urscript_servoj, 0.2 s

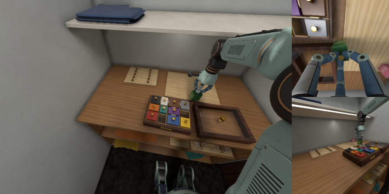R joints 3 15 86 1 66 27, 506 -28 122, 1 0 -100, 86 -52 0, 8, tips 0 -11 145, 11 6 145, -11 6 145. Torso joints 117. Base. Camera 66 222 560, 62 10 -78, 16 -99 0
servoj([0.0610, 0.2685, 1.5009, 0.0188, 1.1526, 0.4765])
rq_move(240)
set_thumb([0.000, -0.011, 0.145])
set_index([0.011, 0.006, 0.145])
set_middle([-0.011, 0.006, 0.145])
set_torso([0.117])
set_base([0.000, 0.000, 0.0000])

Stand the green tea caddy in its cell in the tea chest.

servoj([0.0368, 0.1415, 1.6146, 0.0113, 1.1739, 0.4726])
rq_move(255)
set_thumb([0.000, -0.002, 0.141])
set_index([-0.001, 0.000, 0.138])
set_middle([0.002, -0.001, 0.138])
